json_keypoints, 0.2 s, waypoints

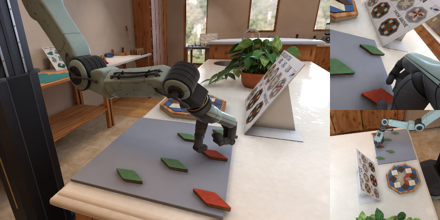R 711 -138 950, 0 0 -100, 77 63 0, 25, tips 22 26 129, 23 87 131, 8 53 89, -13 48 80. Base. Camera 692 -722 1297, -20 91 -36, 98 20 -3
{"arm": {"points": [710.8, -138.0, 1070.0, 693.4, -152.4, 950.0, 728.2, -123.9, 950.0], "thumb": [22.3, 25.6, 129.1], "index": [22.7, 86.9, 130.8], "middle": [7.8, 52.6, 89.4], "ring": [-13.4, 48.2, 79.8]}, "base": [0.0, 0.0, 0.000]}

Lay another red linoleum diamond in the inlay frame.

{"arm": {"points": [711.0, -138.1, 1056.6, 693.4, -151.9, 936.6, 728.3, -123.9, 936.6], "thumb": [22.4, 26.0, 129.1], "index": [22.7, 86.4, 130.7], "middle": [7.8, 52.6, 88.3], "ring": [-13.4, 48.2, 79.9]}, "base": [0.0, 0.0, -0.001]}
